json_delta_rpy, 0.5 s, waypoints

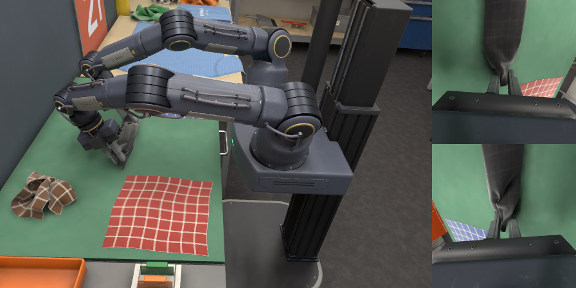R 520 -118 761, -46 1 -89, 89 0 -46, 14. L 521 91 761, -45 0 -89, -89 0 45, 14. Base. Camera 292 875 1443, -6 -79 -61, -100 2 7

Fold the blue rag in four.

{"right": {"position": {"x": -0.5, "y": -14.2, "z": 2.3}, "rotation": {"roll": -0.1, "pitch": -0.8, "yaw": 0.0}}, "left": {"position": {"x": -0.2, "y": 13.7, "z": 2.1}, "rotation": {"roll": -0.2, "pitch": -0.6, "yaw": 0.2}}, "base": {"forward": 0.1, "left": 0.0, "turn_left": 0.0}}
